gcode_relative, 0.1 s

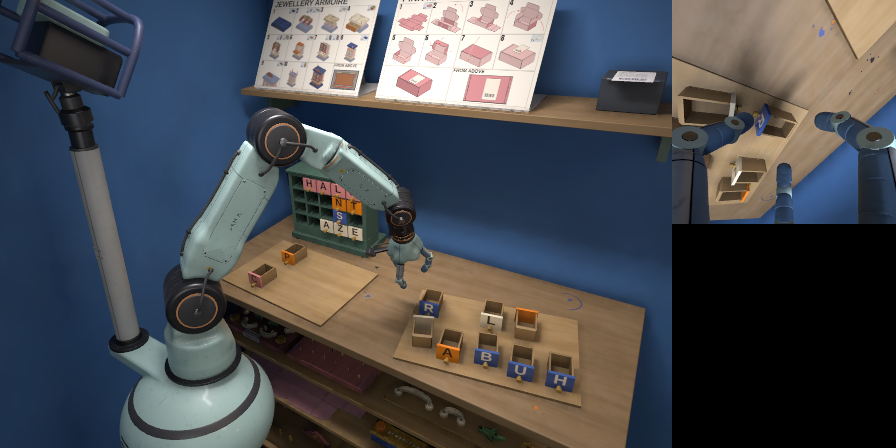R 485 -254 165, 33 5 -94, 93 14 34, 71, tips 0 -43 146, 38 22 147, -37 22 147. Base. Camera -456 -702 871, 72 52 -47, 56 -83 -6

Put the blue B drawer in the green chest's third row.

G91 G1 X-8.4 Y-26.9 Z-5.0 A-0.1 B0.2 C0.7 S71.1
